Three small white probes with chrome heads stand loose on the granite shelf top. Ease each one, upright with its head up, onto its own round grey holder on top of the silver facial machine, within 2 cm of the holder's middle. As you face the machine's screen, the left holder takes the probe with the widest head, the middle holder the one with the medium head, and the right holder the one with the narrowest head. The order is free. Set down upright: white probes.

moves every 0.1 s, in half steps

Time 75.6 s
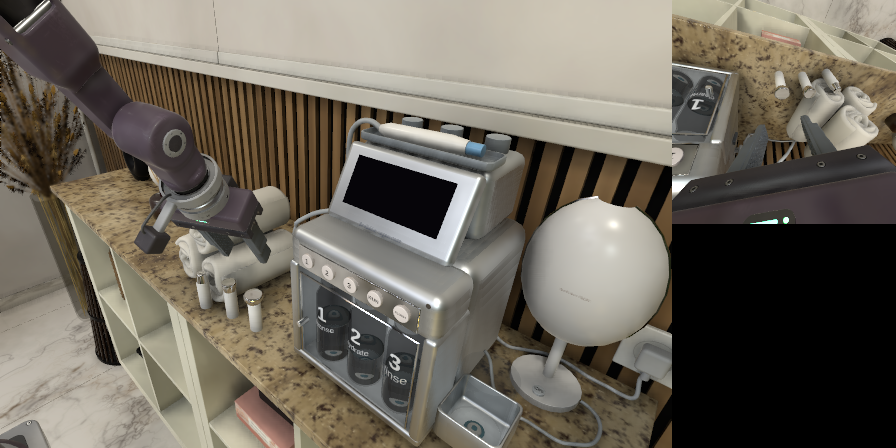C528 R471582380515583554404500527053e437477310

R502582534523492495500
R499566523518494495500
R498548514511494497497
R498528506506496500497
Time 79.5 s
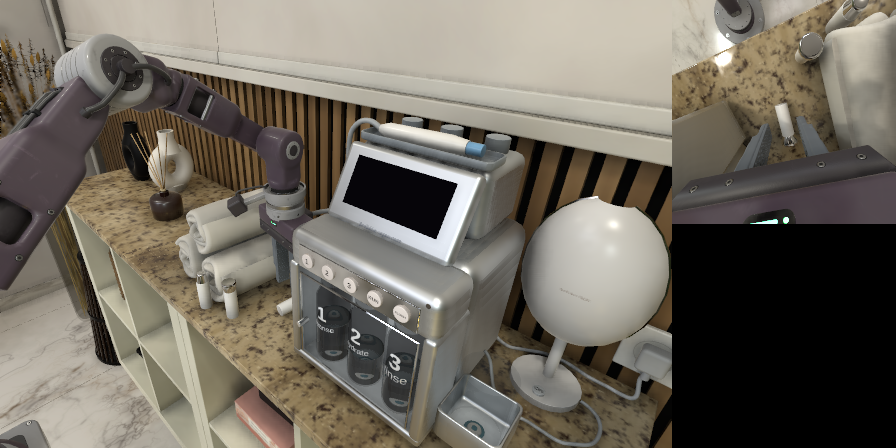C528 R485608396501600501439500579041e443512360

R505514506
R510532509503498499500
R513548512503498497500
R513550512503498497500
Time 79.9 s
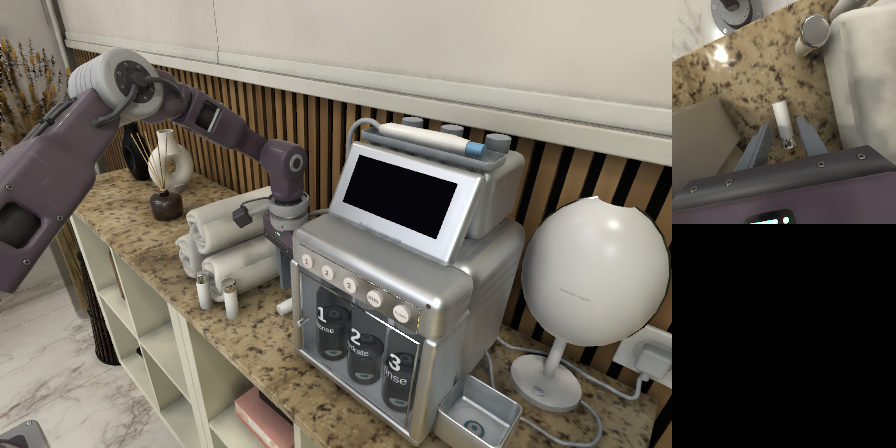C528 R487615397502600502438500578041e444516362

R513544512
R512534510
R507518504
hold
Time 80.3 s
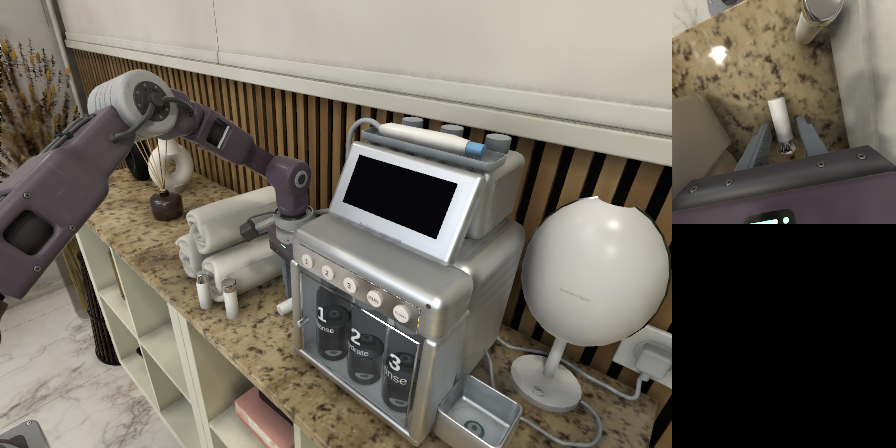C528 R489621399503600502438500578041e446521364

R500500500
R500500500500500500460
hold
hold
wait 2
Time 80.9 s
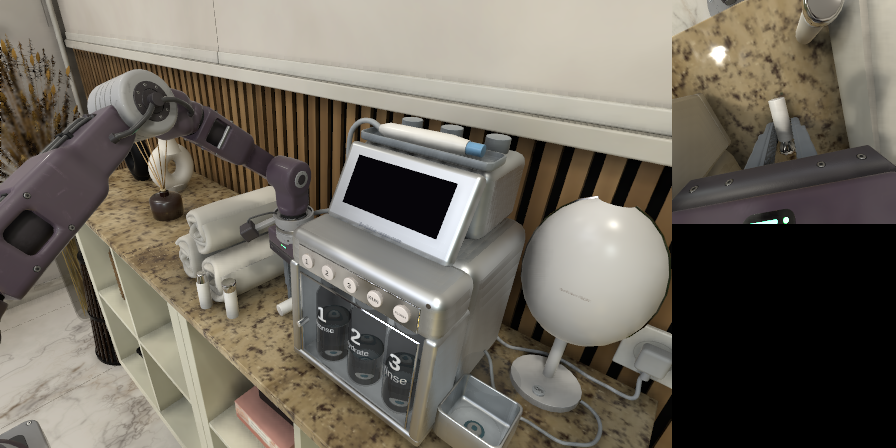C528 R489620399503600502438500578022e447521364

hold
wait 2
R495482503503498497500
R491458503504498495500
R486428506507498492500
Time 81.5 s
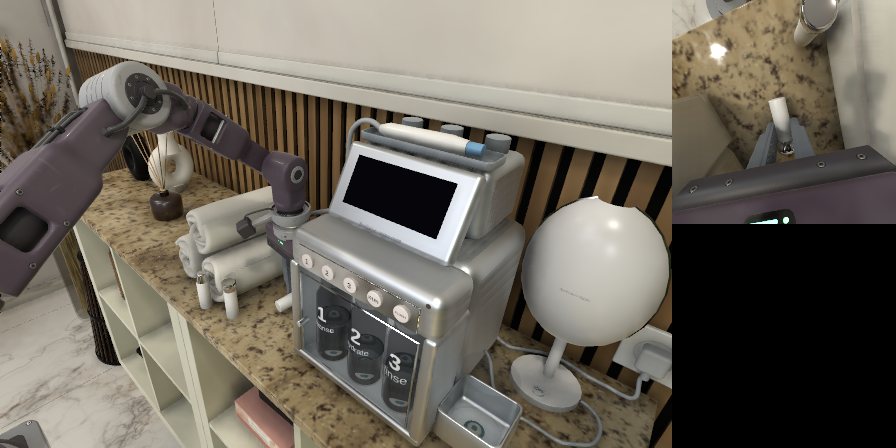C528 R488617399505600504437500578022e444518363

R481404508508496488500
R482390511511496487500
R486384512511496487500
R495386515510494488500
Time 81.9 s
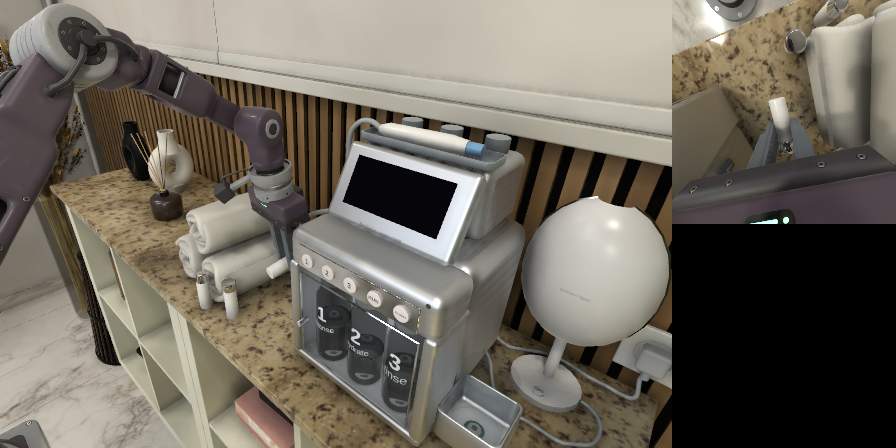C528 R485596401513599511435500576022e435504355

R502384520511494487500
R512386523511494487500e479464468
R517386524512492487500e488472471
R526386523512492487500
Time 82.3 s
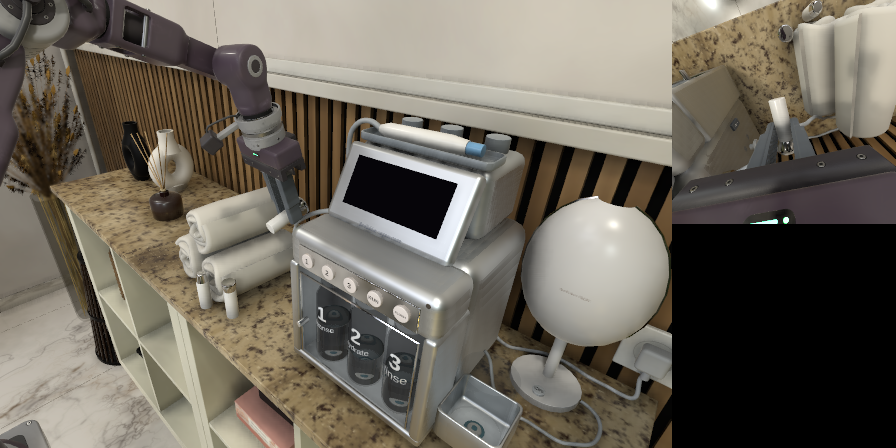C528 R486574405520596519432500573022e431496348

R531384522512492487500
R535384522512494487500
R538386518515494486500
R544388514516496484500
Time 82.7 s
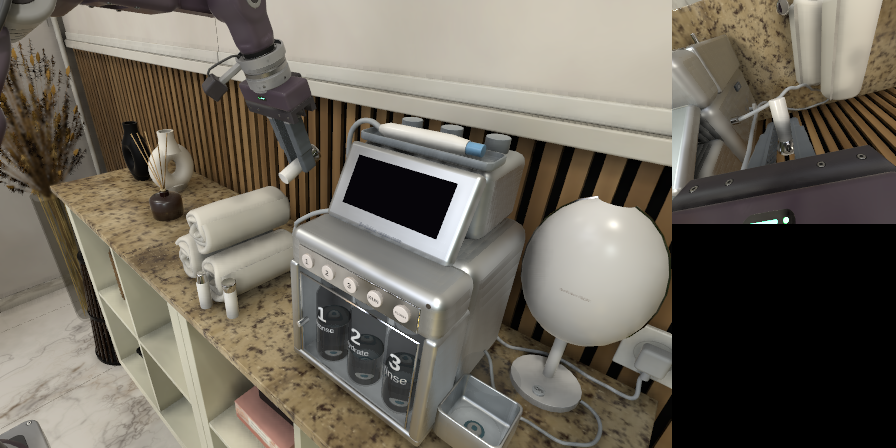C528 R493551409527592529428500570022e433492343

R548392509516496484500
R556394503516496484500
R564398497518498483500
R574406490520500483500
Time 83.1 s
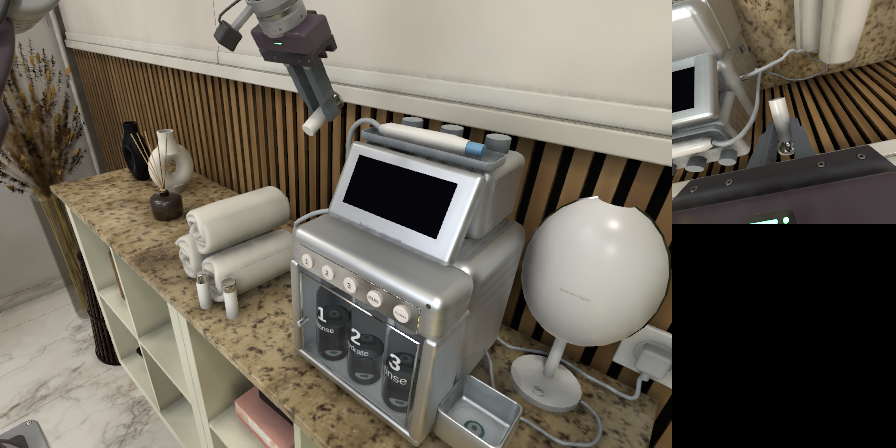C528 R503530410536585539427500568022e438491340

R582414480521502481500
R592426468519504481500
R596440461519506481500
R594460454516508482500
